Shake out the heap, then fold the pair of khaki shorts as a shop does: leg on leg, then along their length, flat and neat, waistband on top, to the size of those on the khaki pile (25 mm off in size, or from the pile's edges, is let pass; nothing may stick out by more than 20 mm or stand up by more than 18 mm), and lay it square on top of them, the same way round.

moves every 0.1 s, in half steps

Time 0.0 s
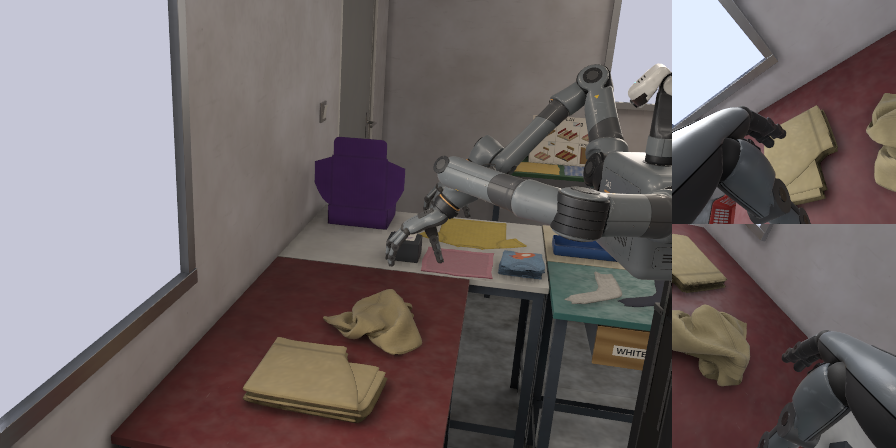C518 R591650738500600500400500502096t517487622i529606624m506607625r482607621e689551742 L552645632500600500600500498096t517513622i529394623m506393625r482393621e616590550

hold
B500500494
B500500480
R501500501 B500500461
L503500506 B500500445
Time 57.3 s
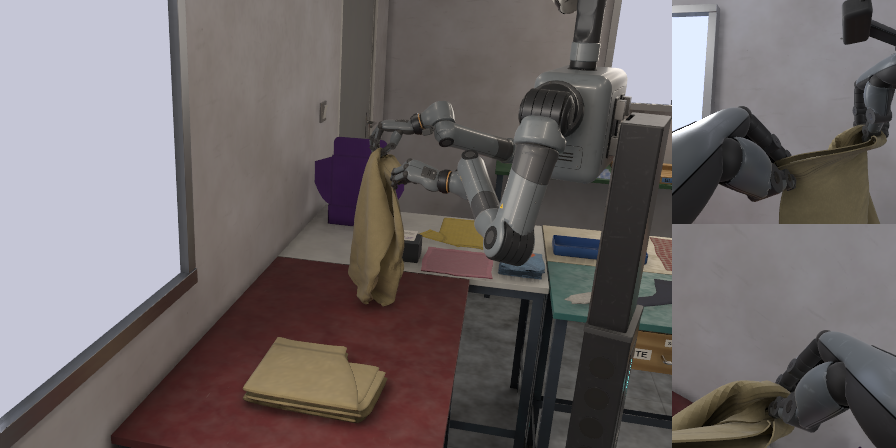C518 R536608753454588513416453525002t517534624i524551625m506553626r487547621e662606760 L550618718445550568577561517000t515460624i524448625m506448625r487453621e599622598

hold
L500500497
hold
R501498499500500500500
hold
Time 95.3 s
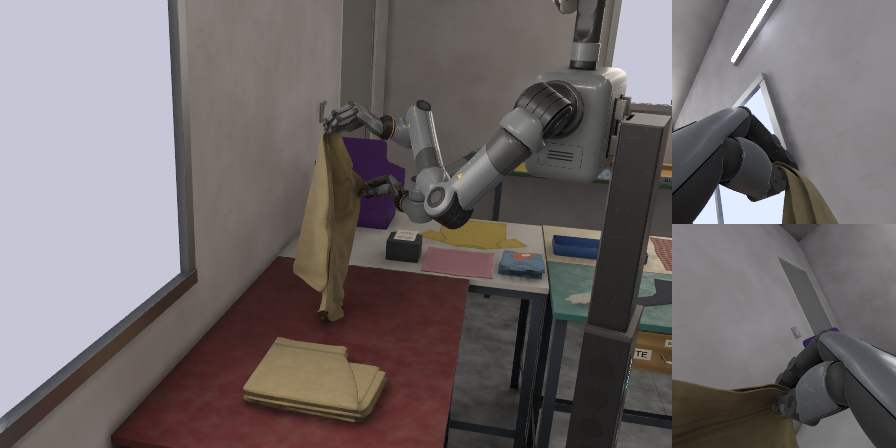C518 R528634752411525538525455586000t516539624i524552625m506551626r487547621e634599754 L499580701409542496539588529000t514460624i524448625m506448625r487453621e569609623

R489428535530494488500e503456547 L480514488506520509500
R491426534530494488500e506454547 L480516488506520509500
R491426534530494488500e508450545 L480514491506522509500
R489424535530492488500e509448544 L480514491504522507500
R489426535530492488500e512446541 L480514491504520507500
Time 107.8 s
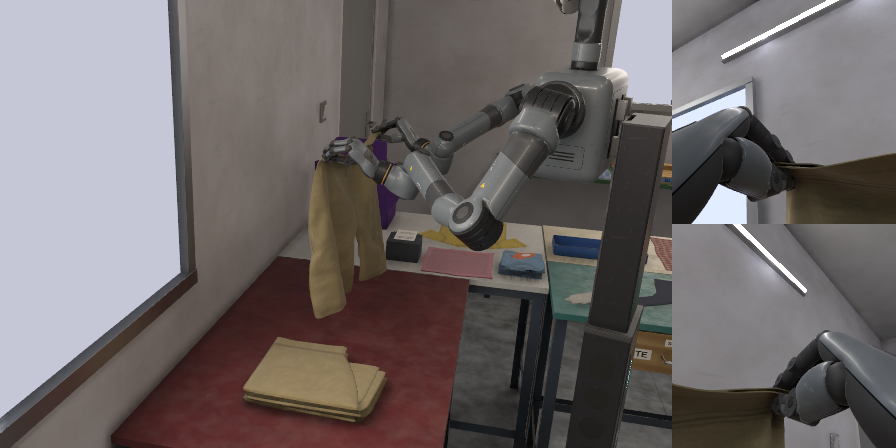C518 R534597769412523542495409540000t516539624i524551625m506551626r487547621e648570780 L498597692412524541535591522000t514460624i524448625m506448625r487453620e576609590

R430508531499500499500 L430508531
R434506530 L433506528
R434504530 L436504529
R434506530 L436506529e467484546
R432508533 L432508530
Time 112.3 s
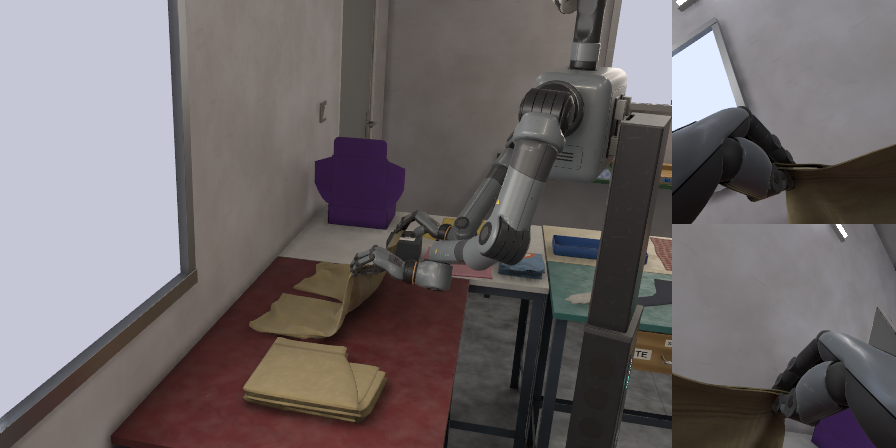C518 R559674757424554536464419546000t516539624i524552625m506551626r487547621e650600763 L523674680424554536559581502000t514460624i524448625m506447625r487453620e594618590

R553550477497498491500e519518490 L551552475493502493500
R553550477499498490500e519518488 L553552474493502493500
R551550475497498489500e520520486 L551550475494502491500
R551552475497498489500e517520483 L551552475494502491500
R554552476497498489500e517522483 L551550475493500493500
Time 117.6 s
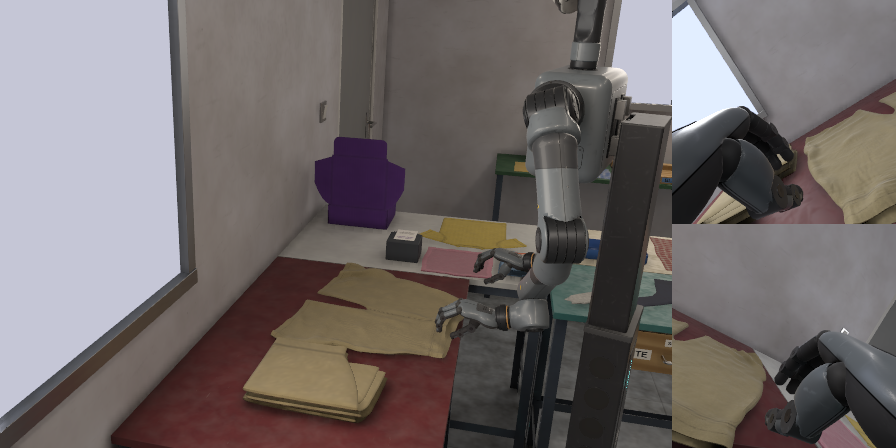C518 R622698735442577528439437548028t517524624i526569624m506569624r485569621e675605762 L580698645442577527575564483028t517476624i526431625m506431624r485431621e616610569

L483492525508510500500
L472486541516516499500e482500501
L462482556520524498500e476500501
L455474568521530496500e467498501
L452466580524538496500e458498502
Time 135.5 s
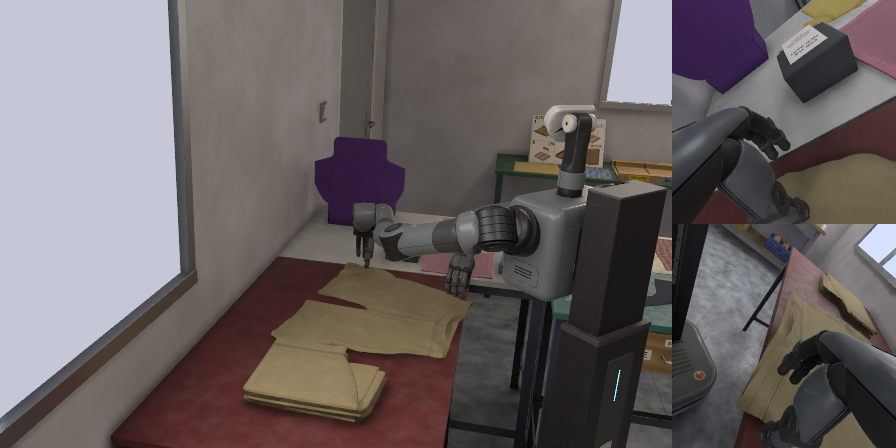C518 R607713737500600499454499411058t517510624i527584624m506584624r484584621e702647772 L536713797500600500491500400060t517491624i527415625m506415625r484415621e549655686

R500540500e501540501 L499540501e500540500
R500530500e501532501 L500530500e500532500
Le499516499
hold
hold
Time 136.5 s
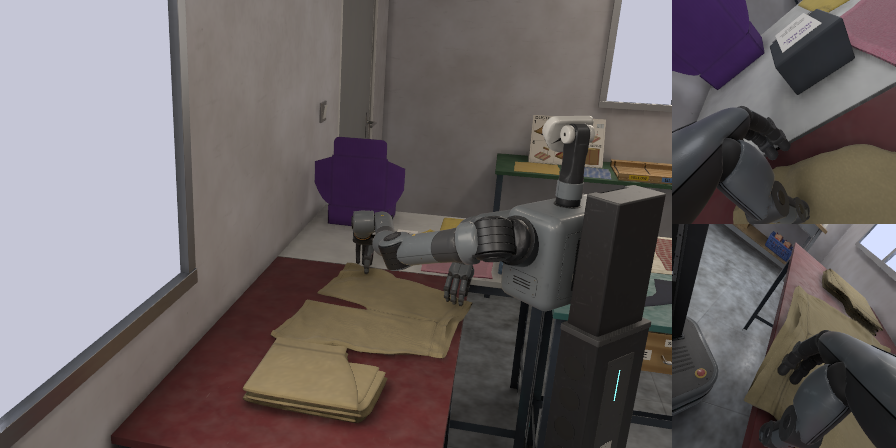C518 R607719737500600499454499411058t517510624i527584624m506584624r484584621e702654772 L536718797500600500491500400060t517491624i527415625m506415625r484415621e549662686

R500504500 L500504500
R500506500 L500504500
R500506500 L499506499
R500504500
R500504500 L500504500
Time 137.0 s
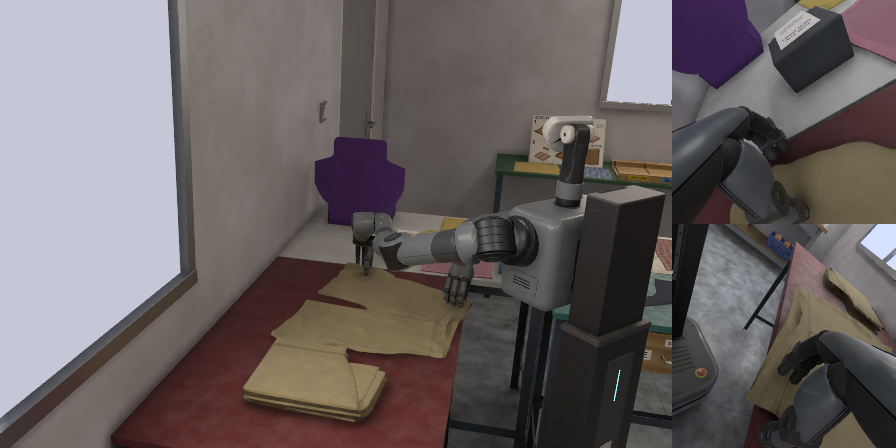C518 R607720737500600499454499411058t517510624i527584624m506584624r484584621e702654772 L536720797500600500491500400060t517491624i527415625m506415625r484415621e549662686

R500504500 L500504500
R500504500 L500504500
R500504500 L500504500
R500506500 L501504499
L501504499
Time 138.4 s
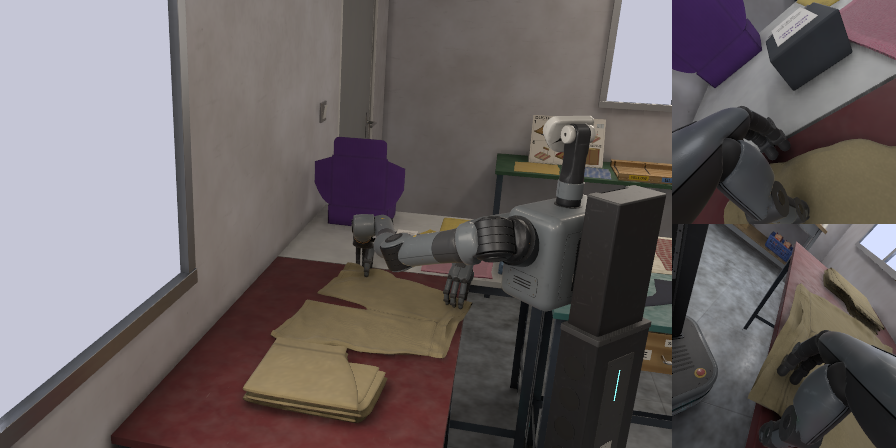C518 R607722736499600499454499411057t517510624i527583625m506583624r484584621e702655772 L536721797500600500491500400060t517491624i527415625m506415625r484415621e550663686

Lt500500499
Rt500506500i500495499m500495500r501494500 Lt500495500i500505500m500506500r500505500
R501506501t500511500i499490500m500489500r501489500 L499506501t500489500i499511500m500511500r501511500
Rt500512500i499488500m500488500r501488500 Lt500487500i499512500m500512500r501512499
Rt500502500i500498500m500499500r500495500 Lt500489500i499510500m500507500r501507499
Rt501512498i499492499m500496499r500496500 Lt500492500m500505500r500505500
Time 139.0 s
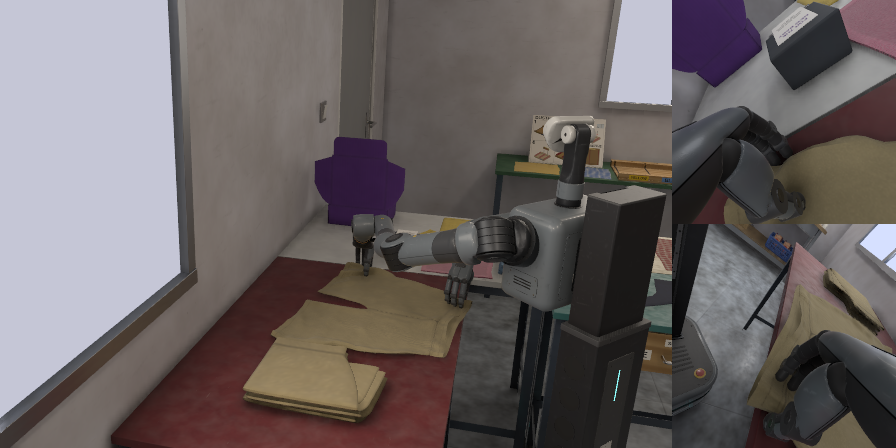C518 R607721736499600499454499411038t517520624i526575625m506574625r485572621e702655772 L536721797500600499491499400039t516482624i526427625m506427625r485426621e550663687

Rt502524494i499486497m500492498r500496500 Lt500497500r500503500
Rt503530490i498481495m500490497 Lt501496500
Rt502522493i499484496m500491498r500495500 Lt501499500i500502500r500503500
Rt501506499i499493499r500495500 Lt501488498i499507498m500503499r501507500
Rt500497502i500497500m500498501r500495500 Lt502478495i499512497m500506498
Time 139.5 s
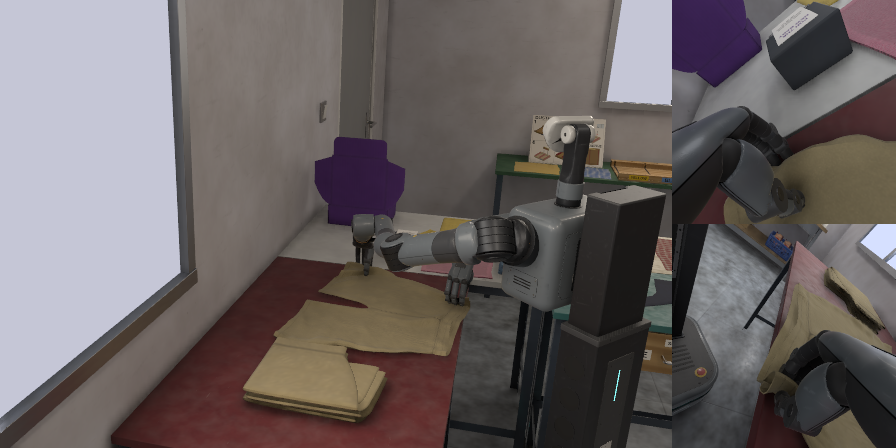C518 R607722737500600499454499411003t518544618i525562623m506564622r486566621e702655772 L536721797500600499491499400032t517480624i525432624m506430624r486432621e550663687

R500504500t500494503i500498500m500499501r500495500 Li499511497m500506498r500505500
R500506500t500493503i500499501m500499501r500496500 Lt500490497i500505499m500504499r500504500
Rt500494503i500501501m500500501 Lt499500501i500500501m500502501r500504500
R501506501t500495502r500498500 L500504500t499504502i500498502
Rm500500501r500498500 Lt499505502r500503500
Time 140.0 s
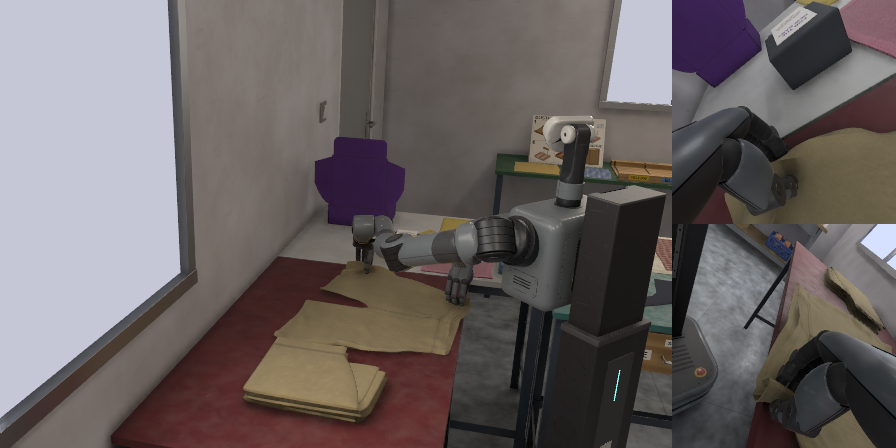C518 R607722736500600499454499411012t517534622i525561623m506563623r486560621e702655772 L536722797500600500491500400010t518465621i525440623m506436624r486439621e550663686

R501506501t500498501r500498500 L499506501m500501501r500503500
R500506500t500498501 L497508500r500503500
Ri500502501 Lt499504501m500501500r500503500
Rt501506498i500498500m500498500r500499500 Lt500497500i500504499m500503499
Rt502517494i499492498m500495499 Lt501487496i499510497m500506498
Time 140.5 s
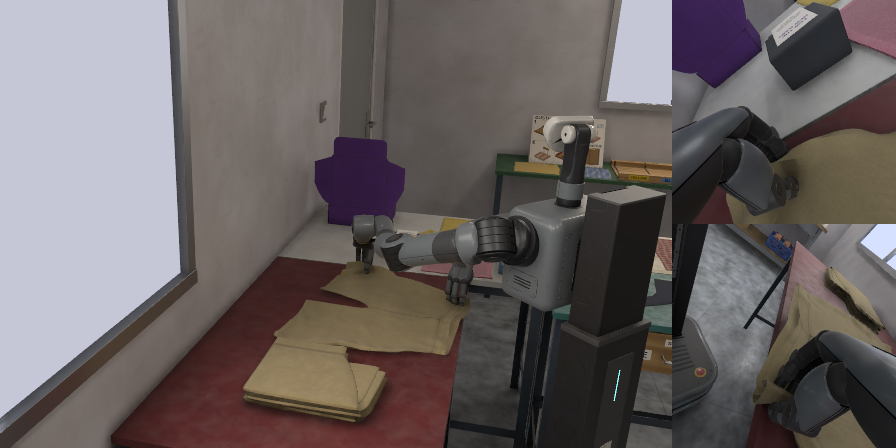C518 R607722736499600499454499411010t517534623i525560623m506562624r486558621e701656772 L536722797500600500491500400009t518465622i525442624m506438624r487443621e550663687

Rt503526489i499487495m500492497 Lt502477491i499515494m500508497
Rt503523489i499487495m500493497r500499500 Lt502478491i499513495m500507497r500501500
Rt503520491 Lt503480491i499513495m500506498r500502500
Ri499487495r500499500 Lt503479491r500502500
R501506501t503520491m500493498r500499500 Lt503479491i499514495m500506498r500503500
Ri499486495r500498500 Lt503478491i499515495m500506498
Rt503521491 Li499516494m500507498r500502500
Ri499485495m500492497 L499508501t503477490m500508497r500502500
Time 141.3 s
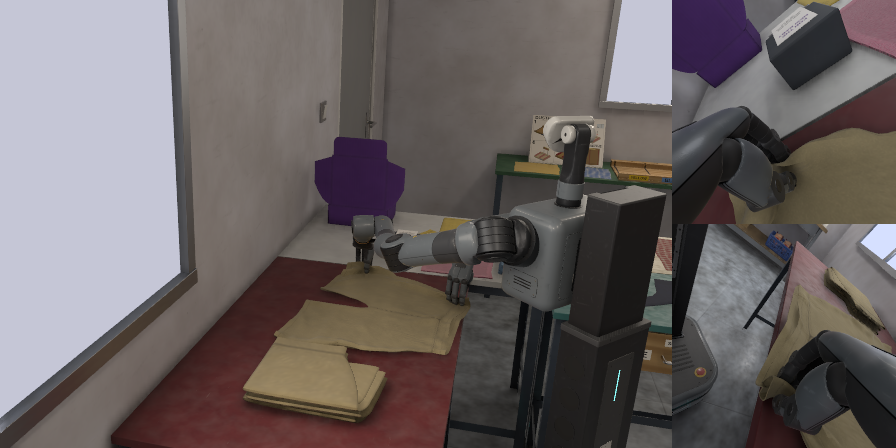C518 R607722736499600499454499411002t517541621i525559623m506559624r487556621e701656772 L536722797500600500491500400001t517461621i524445624m506443624r487447621e550663686

Rr500498500 Lt503476489i499517493m500508497r500503500
R500500500t504522490i499484494m500491497 L497498497m500508497
R499486496501500499500 L496480490
R497472491 L492462486500502500500t504475489
R497464489t504523489m500491496r500498500 L492452483i499517493
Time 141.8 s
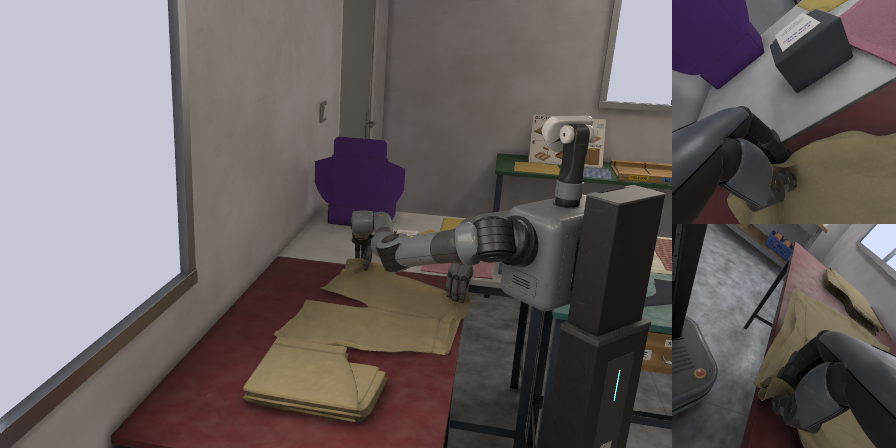C518 R606718735500600500454500411001t517541621i525559624m506558624r487555621e701654772 L535717795500600500490500400000t517461622i524445624m506444624r487449621e547662684

R499464487i499483493 L495450483m500508497r500501499
R499464490 L495452483t504474488i499518492m500509496
R495466486500502500500 L489452477499502501500r500502500
R492468474500506500500 L484450463499506501500m500509496
R489468466500508500500t504524489 L480448450500508500500
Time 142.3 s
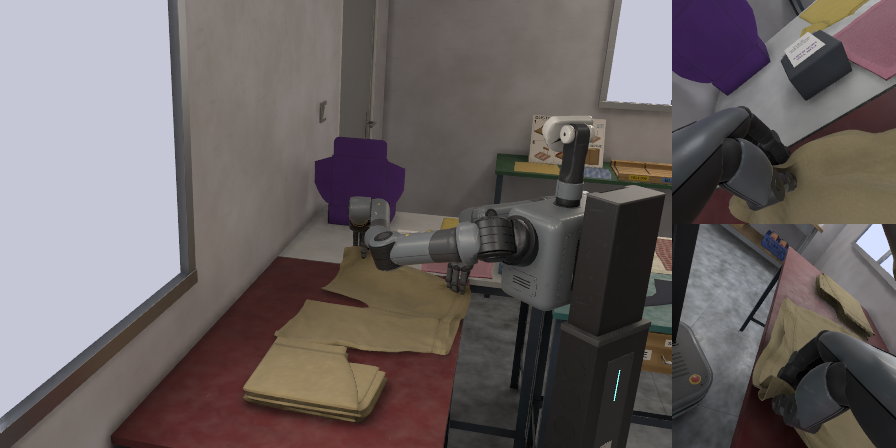C518 R605709731500600500451500413001t517541621i525559624m506558624r487553622e701651773 L532703788500600500487500401000t517462622i524445624m506444624r487450622e541658677

R488466462500510500500 L478448446500508500500
R488468462500510500500 L477446447500506500500
R489470466500508500500 L478448452499508499500
R489468466500508500500 L480448450499508499500e478470457
R489468466500510500500 L480448450500508500500
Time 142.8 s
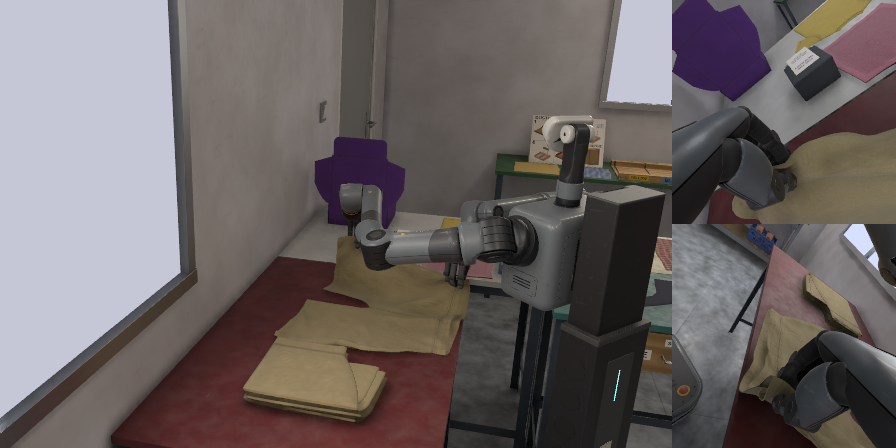C518 R602699721500600501444501417001t517541622i525559624m506558624r487553622e697648774 L526689774500600500481500402000t517462622i524445624m506444624r487451621e534653664

R491468464500510500500 L478446449500508500500
R491468464500508500500e480484502 L478446449499508499500
R492476474500506500500e483484503 L482458461499506499500
R496490487 L492480483
hold
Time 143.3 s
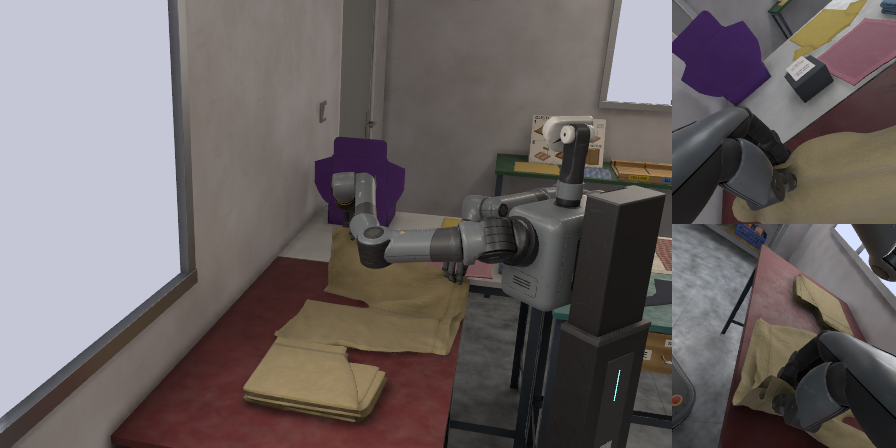C518 R599694714500600501439501421001t516541622i525559624m506558624r487554622e692645774 L521679764500600500476500403000t517462622i524445624m506444624r487451621e531648655

hold
L500500500
hold
hold
hold
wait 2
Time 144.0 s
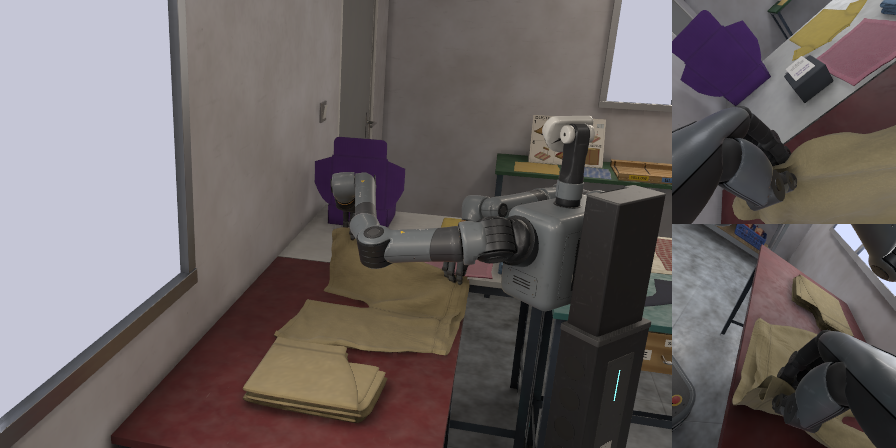C518 R599694715500600501439501421001t516541622i525559624m506558624r487554622e692645774 L521679765500600500476500403000t517462622i524445624m506444624r487451621e531648656

hold
hold
B500500505
B500500517
B500500535
R499500496 L496500496 B500500552
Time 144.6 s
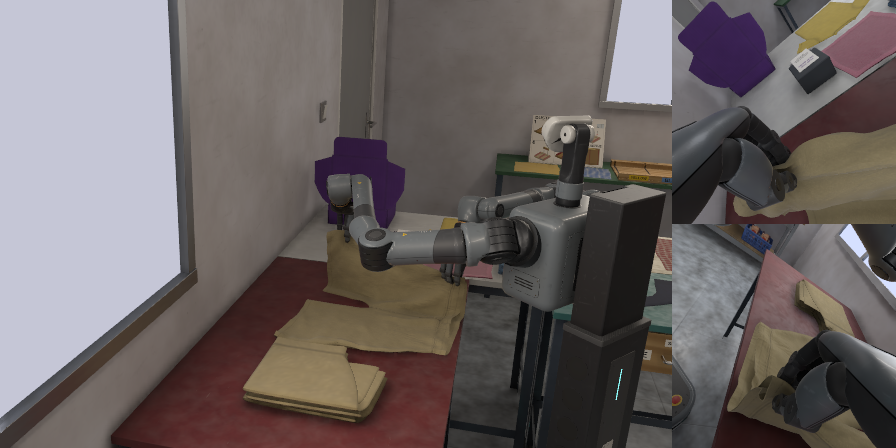C518 R596694711500600501445501417001t517541622i525559624m506558624r487554622e687645776 L515679755500600499483499402000t517462622i524445624m506444624r487451621e531648650

B500500562
B500500566
L500498497 B500500564
B500500557
L501498501 B500500544
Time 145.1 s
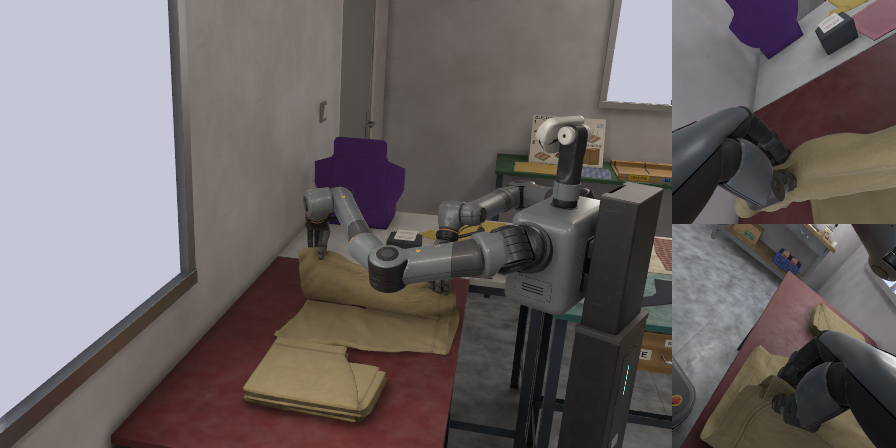C518 R584694694500600501466501406001t517541622i525559624m506558624r487554622e657645779 L495679718501600500506500400000t517462622i524446624m506444625r487451621e536648619

L501498504 B500500527
hold
L503498506
hold
R501498501
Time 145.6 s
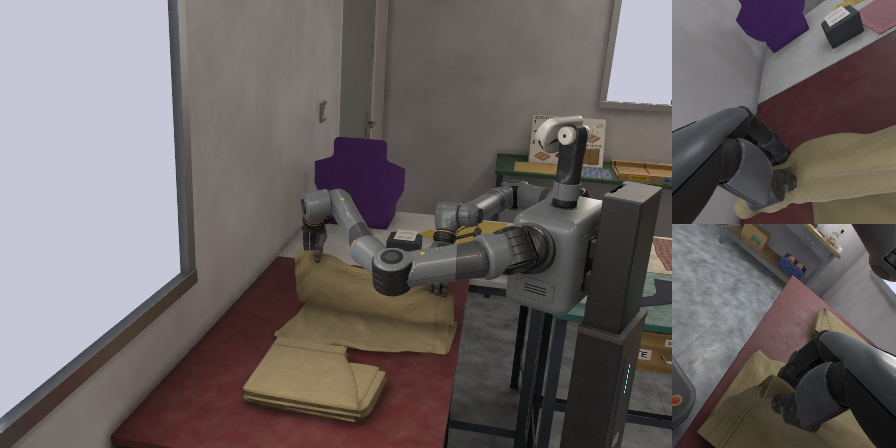C518 R583694692500600501468501405001t517541622i525559624m506558624r487554622e651645778 L493679714500600500509500400000t517462622i524446624m506444625r487451621e537648614

hold
hold
L500500500
hold
hold
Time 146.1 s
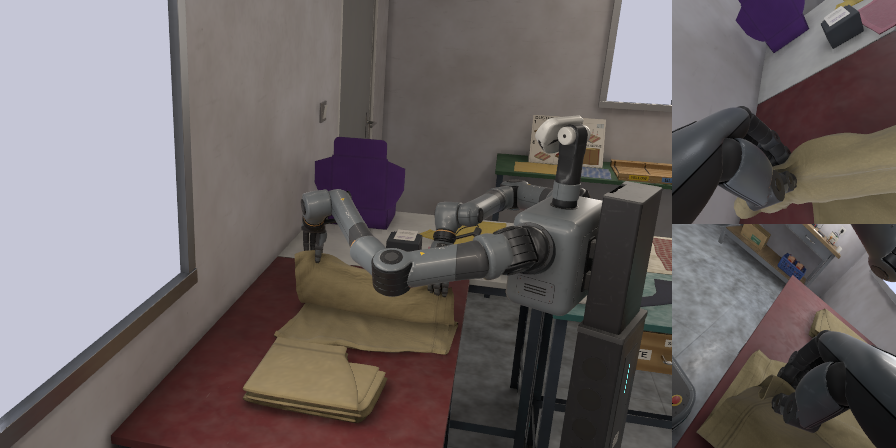C518 R583694692500600501468501405001t517541622i525559624m506558624r487554622e652645778 L493679714500600500509500400000t517462622i524446624m506444625r487451621e537648614

hold
hold
R499510490 L499518482503504500500
R499522482 L498536463506506500500
R496526476 L495542455506506500500
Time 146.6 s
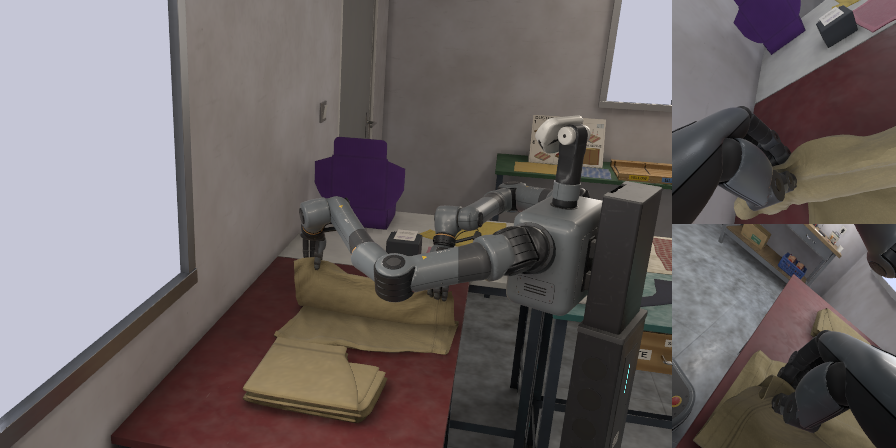C518 R583697689500600501468501405001t517541622i525559624m506558624r487554622e650647778 L493684709500600502506502400000t517462622i524446624m506444625r487451621e538649610

R496526476 L492540455506508500500
R496526479499502501500 L495542457506508500500
R498526480 L497542459504506501500
R498526480 L497542459506508503500
R499526479 L497542459507508502500
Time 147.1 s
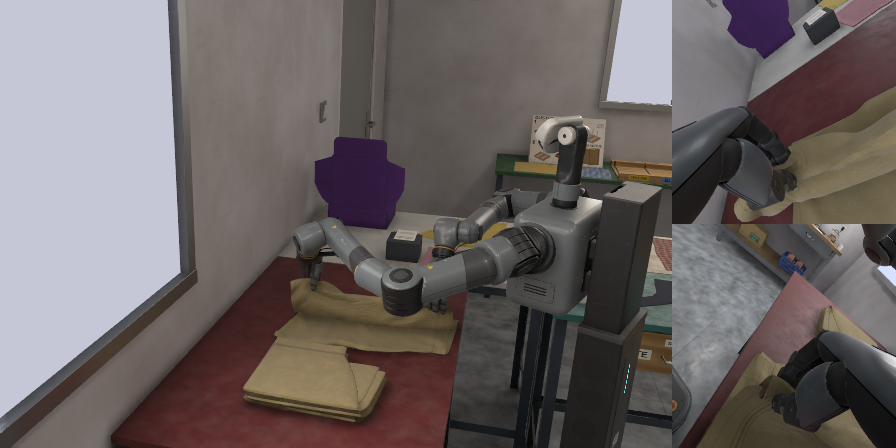C518 R582704683500600500467500405001t517541622i525559624m506558624r487554622e646652775 L491696697500600508499508400000t517461622i524445624m506444625r487451621e542653600

R499524482 L496540465507506499500
R499522487 L495536472507504499500
R499522490 L496536476507504499500
R499522490 L498536477506504500500
R497522489 L499536476507504502500
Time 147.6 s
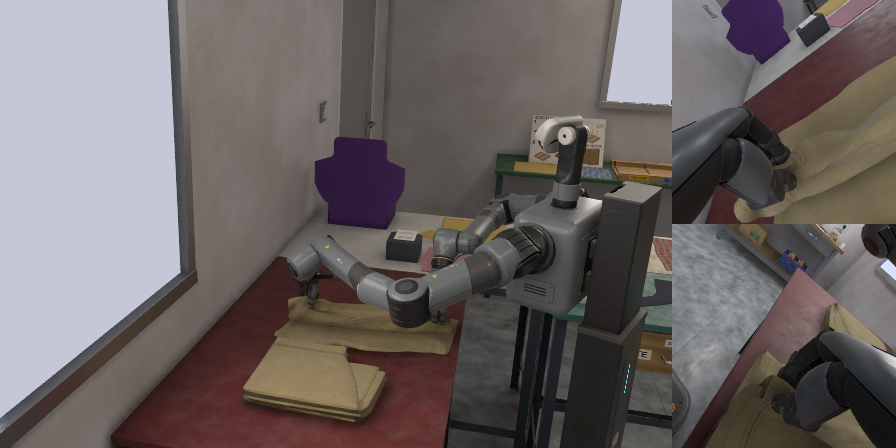C518 R581711680500600500468500405001t517541622i525559624m506558624r487554622e644656773 L490706690501599515495515401000t517461622i524445624m506444625r487451621e546658594

R499522487 L498536474508504500500
R499522487 L496536473507506499500
R499520490 L498534477507506499500e507510493
R500512494 L499520487
R501504499 L500506497
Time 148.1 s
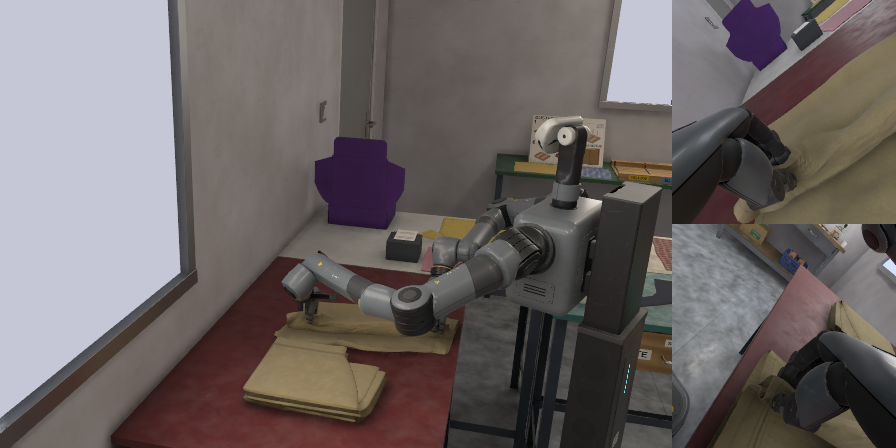C518 R581715677500600500468500405001t517541622i525559624m506558624r487554622e642659771 L489714685502598521491521403000t517461622i524445624m506444625r487451621e548661592

hold
hold
hold
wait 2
R500498503
hold
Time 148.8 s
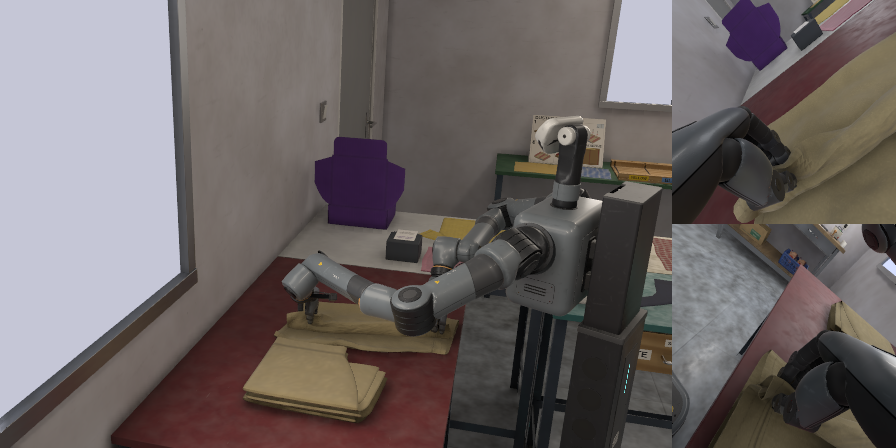C518 R581715677500600500468500405001t517541622i525559624m506558624r487554622e642659771 L490714685502598520491521403000t517461622i524445624m506444625r487451621e548661592

R500500500 L500500503
hold
L500500500
hold
R501500499t503521490i499485494m500493497r500500499 Lt503477490i499516493m500507496r500499500
R500504497499500499500t501507497i500494498m500499499r499506500 L500502497496500501500t502490496i500504497m500500498r499493500
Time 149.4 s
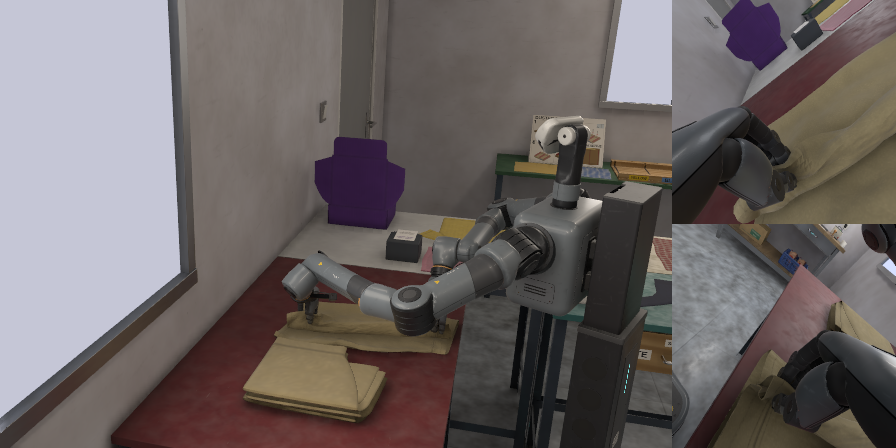C518 R581716677500600500468500405001t517541622i525559624m506558624r487554621e642659771 L490714685502598520491520402000t517461622i524445624m506444625r487450621e548661592

R499506496t500491501i500505500m500507500r499510500 L499506496493500501500t500507501i501492500m500491500r499486500
R497506494t500485502i501508500m500509500r499507499 L499506496493500501500t500513502i501487500m500489500r499484500
R499504493t500484502i501509500m500509500r499508499 L499506496493500501500t500515502i501487501m500489501
R499504493t500490501m500504500r499506500 L499506496492500500500t500509501i501493500m500495500
R497506494t500497500i500502500 L497506494492500500500t500503500m500499500
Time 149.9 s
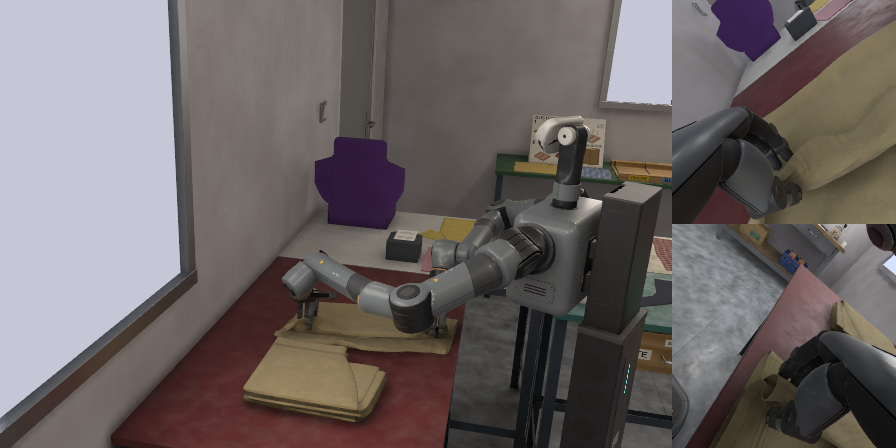C518 R580717676500600500468500405027t517525623i525568624m506568624r486567621e641660769 L489716683501599513491513401027t517475624i525432624m506432625r486433621e547660593

R499506496 L499506496493500501500i500501500
R500504494t500495500i500505500m500506500r499506500 L499504496494500503500t500504500i500496500m500496500r499495499
R499502493t500489500i501511500m500511500r499511500 L497500494t500510500i501490500m500490500r499490500
R497502491t500489500i501511500m500511500r499511500 L496500493t500511500i501489500m500489500r499489500
R496500490 L496500490m500492500r499492500
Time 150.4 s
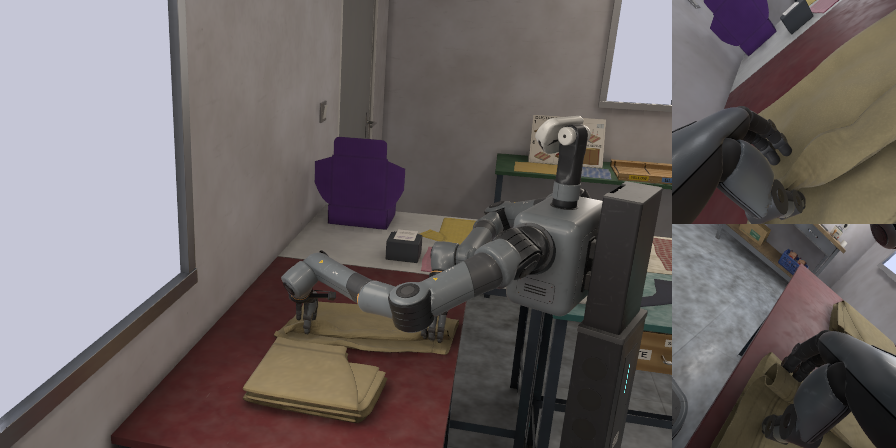C518 R580718674500600500468500405044t517517623i526577624m506577624r485577621e640661768 L488717682500600509491509401043t517483624i526423624m506424625r485424621e547660593

R496500490 L497500491
R496500493 L497500491
R496500493 L497500491
R497500491 L497500491
R496498487 L496498487
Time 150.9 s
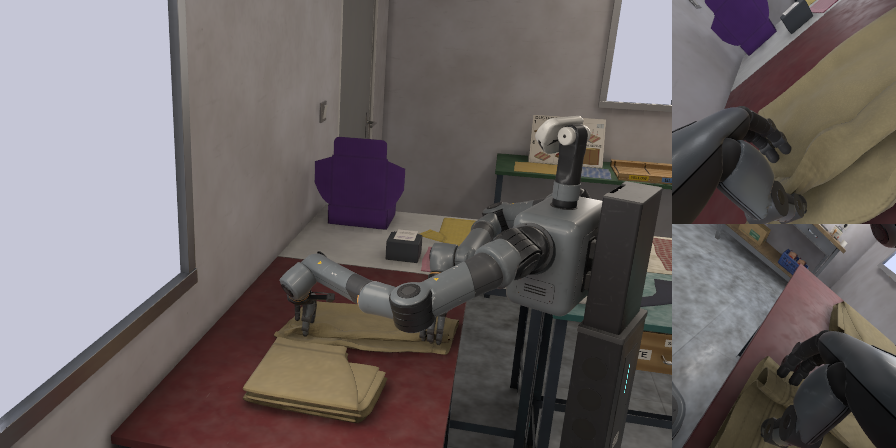C518 R578718671500600500468500405050t517514623i527580624m506580624r484580621e638662767 L487717679500600510491510401049t517486623i527421624m506420625r484420621e547659592

R493496479 L493496481
R489494472 L492494477
R491492470 L492492477
R489492472 L492492477
R489492472 L492494477
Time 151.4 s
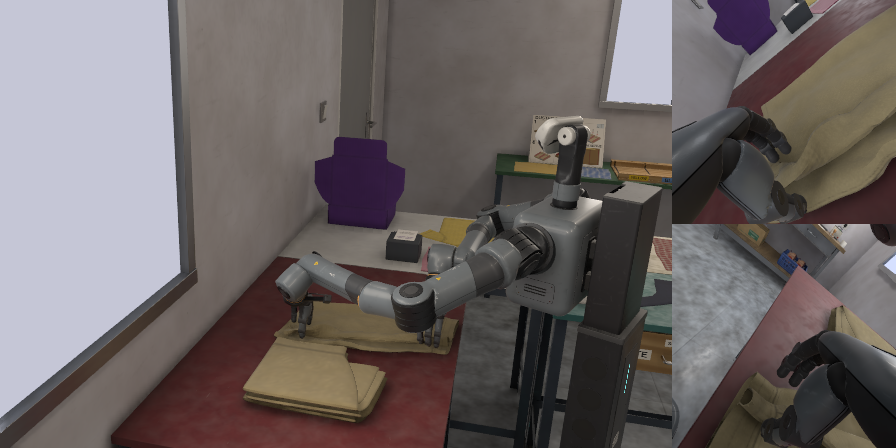C518 R576717665500600500468500405050t517514623i527580624m506580624r484580621e632663762 L485715674500600510491510401049t517486623i527421624m506420625r484420621e548658590

R491492470 L492494477
R489492472 L492492477
R492484477 L495484480
R497468489 L497468489
R500458497 L501456496
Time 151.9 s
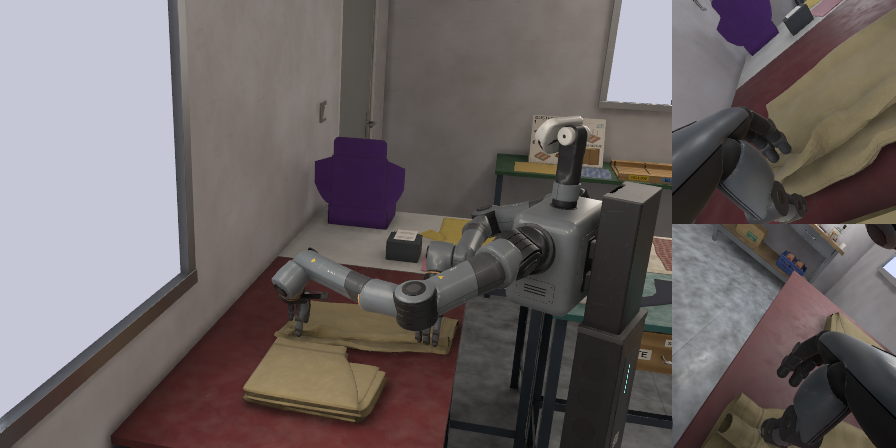C518 R573711658500600500468500405050t517514623i527580624m506580624r484580621e627662758 L483710668500600510491510401049t517486623i527421624m506420625r484420621e548656587

R501456499 L504452499
R501456499 L503454497
R500454497 L501454496e497476494
R500464497 L501466499e500480494
L500484500e499490499
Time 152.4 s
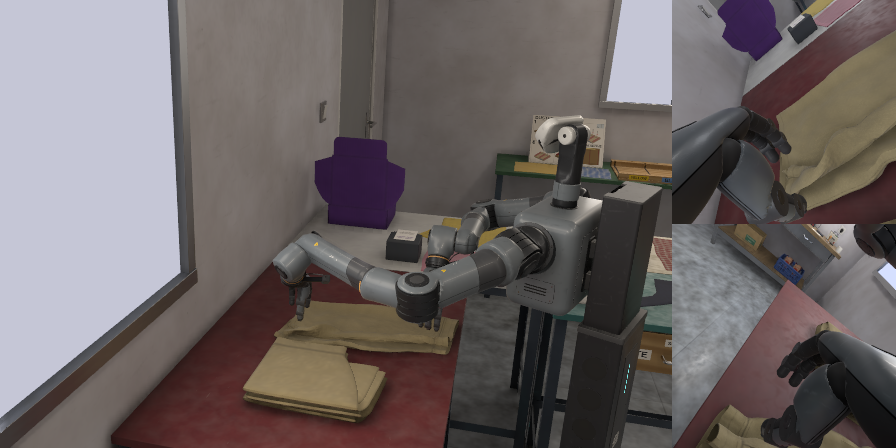C518 R573701658500600500468500405050t517514623i527580624m506580624r484580621e625657758 L484699668500600510491510401049t517486623i527421624m506420625r484420621e548650585

L500498500
hold
hold
R483506517494502503500t500506500i500495500m500496500r500495500 L520508514492502500500t500494500i500505500m500505500r500505500
R467512535489504505500 L539516532484502501500
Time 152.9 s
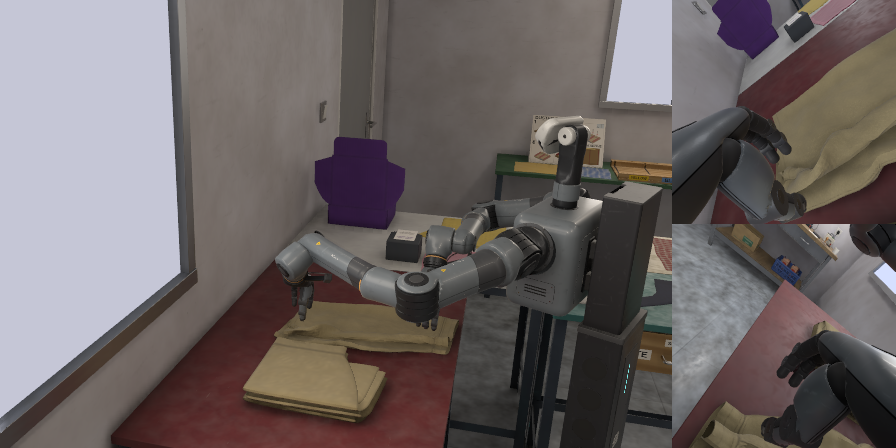C518 R571701660499600497467497406045t517516623i526578624m506578624r485578621e626657759 L486700669500600505490505401044t517484623i526423624m506422625r485423621e548650585

R461516543487504504500m500496500r500495500 L544518543480504502500t500494500m500505500r500505500
R461516543487504504500t500499500i500500501m500499500r500497500e524512516 L544518543480504502500t500498500i500501500m500501500r500503500
R461516540487504507500t500506499i500497500m500499500e524510516 L543518539482504501500t501490498i500505499m500503499
R461516537487504507500t500501500i500499500m500499500 L545518535482502501500t500499500i500501500m500501500
R461516537487504504500t500504500i500497500 L543518536483504503500t500493499i500504500m500503500
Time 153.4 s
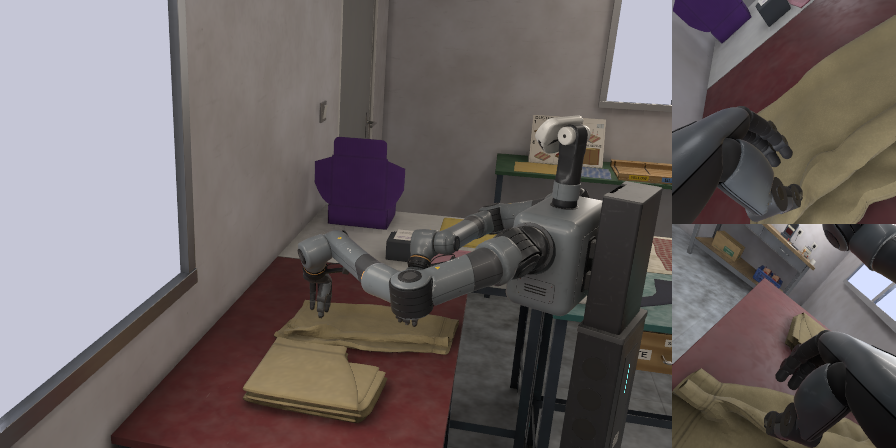C518 R560706670494599485464484408037t517521623i526574624m506575624r485574621e633661763 L498705680498599487487487402033t517476623i526427624m506426624r485426621e546650590

R463516539487504504500t501511498i499493499m500496499 L543518536483504503500t500504501i500499501m500500501
R461516540489504505500t500499500i500499500m500500501 L543520539482504501500
R464518538489504505500m500499501 L540520536482504501500
R478528521 L525528520
R491538503497502500500 L507536504
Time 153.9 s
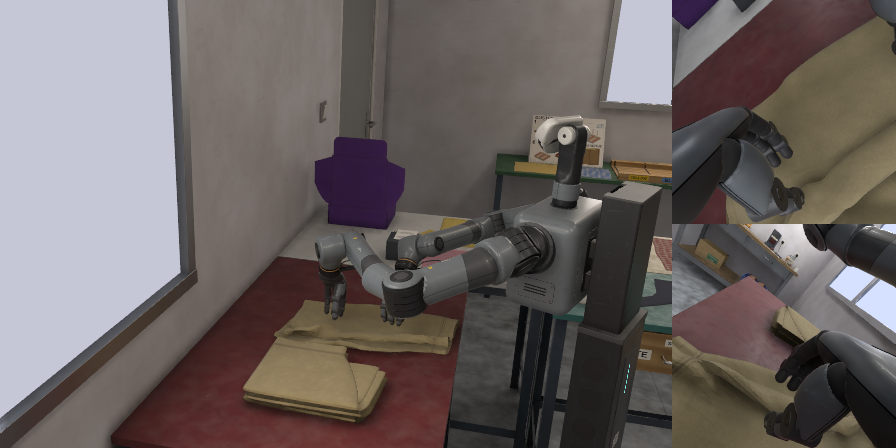C518 R552712679490597476462474411036t517521623i526573624m506573625r485574621e637666763 L508712687496596474484474405036t517479624i526427625m506427625r485427621e543654597

R499540493t500499501 L500540494
R499538493 L497538491
R495524483 L495524483
R491508473 L491508476
R491500467 L486500469
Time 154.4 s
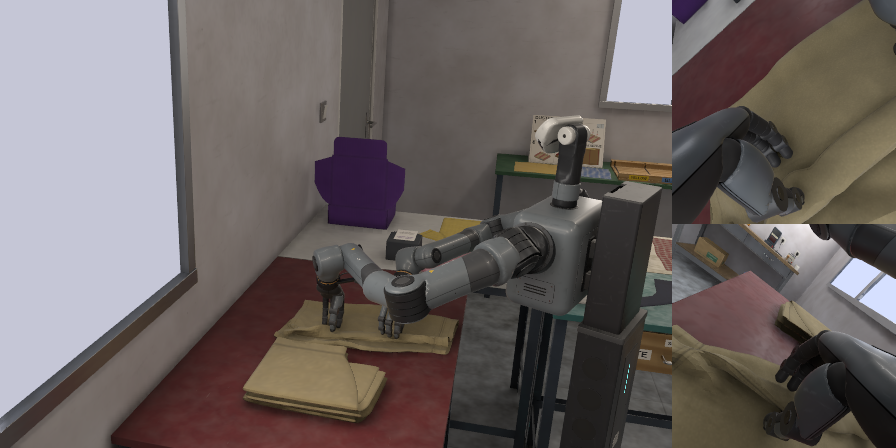C518 R550718674490597476462474411036t517520624i526573624m506573625r485573621e635670760 L506718683496597474484474405036t517479624i526427625m506427625r485427621e544656596

R488498467 L489500466
R488498467 L488498467
R489500469 L489500469
R491500470 L488500470
R491500467e481496483 L488498470
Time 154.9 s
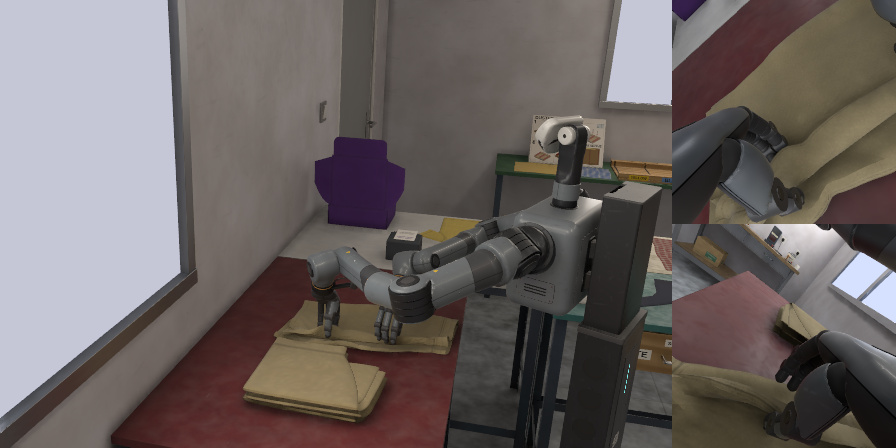C518 R547718665490597476461474411036t517520624i526573624m506573625r485573621e629671754 L502718674496597475484474405036t517479624i526427625m506426625r485427621e546654590

R488500467 L488500467e505484485
R488498467 L486500469t500497500i500504500m500504500r500503500e505480485
R489500469 L488500470t500495500i499506500m500506500r500505500e504486487
R489500469 L489500474m500506499r500505500
R488498467 L491500476t500494499i500504499m500503499r501507500
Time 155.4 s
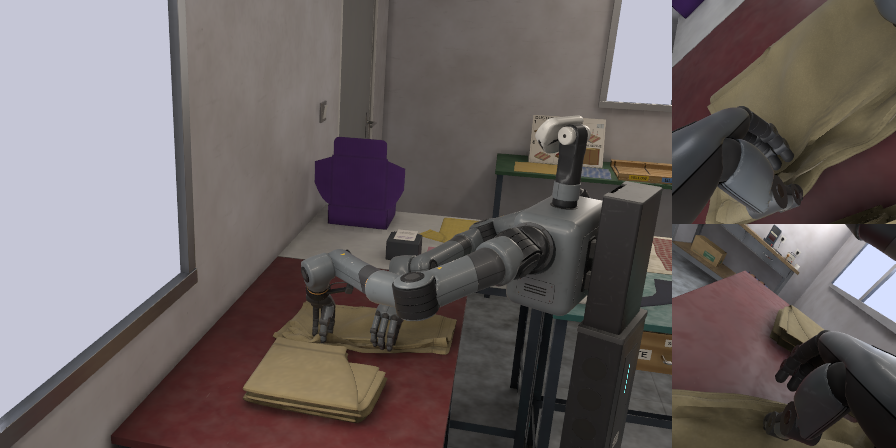C518 R544718656490597476462474411036t517520624i526573624m506573625r485573621e624670748 L499718666496597475484474405026t517475624i525432625m506431625r485431621e548650586

R489498466 L492500477t501484496i499509497m500506498r501507500
R489498469 L490500479t502479494i499512497m500507498
R489494472 L490496479t501486496i499508498m500505499
R492470477 L493472481t500497500i500502500r500503500
R495444486 L495444486t499504502r500504500
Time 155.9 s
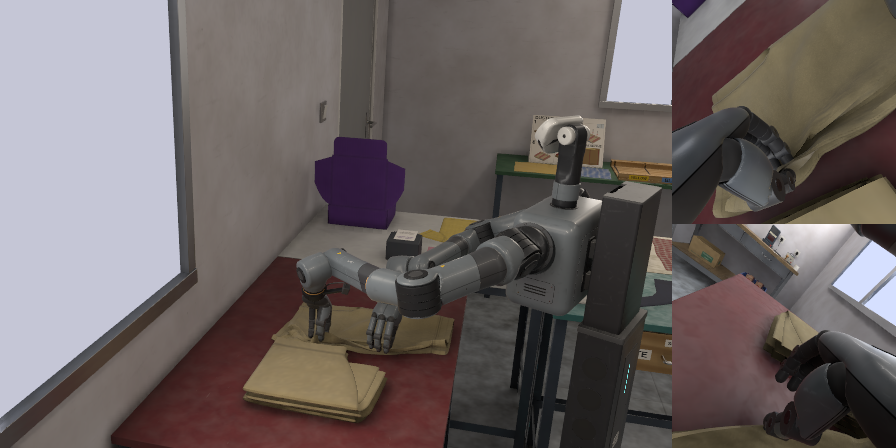C518 R541714648490597476461474411036t517520624i526573624m506573625r485573621e620669742 L497714660496597475484474405003t518459620i525441623m506437623r486438621e549647584

R497430489 L499430490t499506502i500499501
R499434490 L499434493t499506502i500499501m500501501r500503500
R499458493 L497458494t500505502i500499501m500500501
Lt500504501
R499500501 Lm500501500r500501500
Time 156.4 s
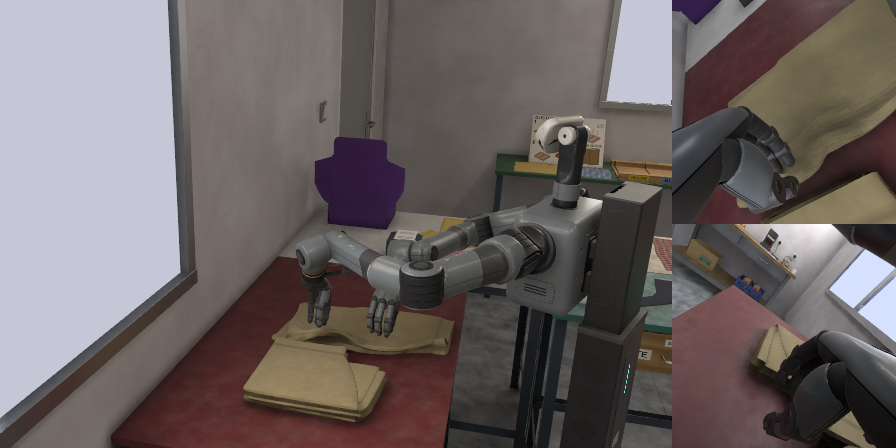C518 R540703647490597477461474411036t517520624i526573624m506573625r485573621e617664742 L496703659496597474485474405012t517467623i525439624m506437624r486442621e550641582

L500500503t499505501i500496501m500498501r499493500
Lt500507501i501494501m500495501r499492500
L501500501t500506501m500495500r499492500
hold
hold
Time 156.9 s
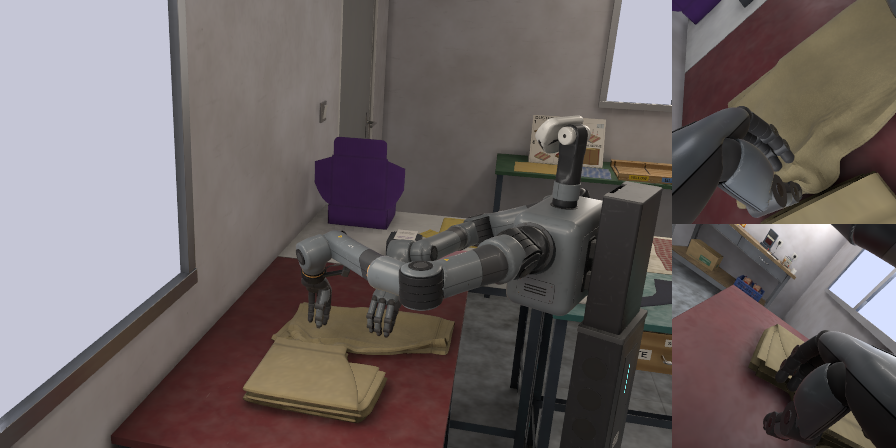C518 R540703647490597476461474411036t517520624i526573624m506573625r485573621e617664742 L496703659496597474484474405024t517473624i525433625m506433625r486433621e549642582

R513488537503512497500t500499500i500502500m500501500r500501500 L503484497504486501500
R527478577506526494500t500493500i501507500m500507500r499507500 L504468496508472503500t500506500i501494500m500495500r499494500
R534472593507530493500 L509460497508468503500t500511500i501489500m500489500r499490500
R535472591506530492500 L508458500508470503500t500512500i501488500m500488500r499489500
R532474591506530492500 L506462497508470503500r499492500
